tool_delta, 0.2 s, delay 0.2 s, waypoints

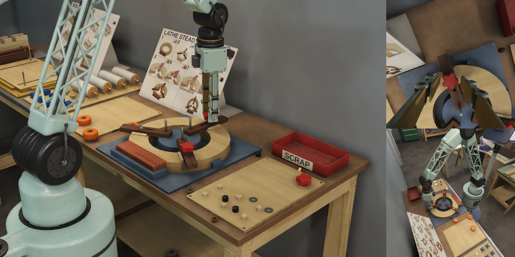R 55 735 1686, 0 100 0, 26 0 -97, 58. Camera 827, 0 43 90, 100 1 0

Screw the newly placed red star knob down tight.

R500501500500500487500
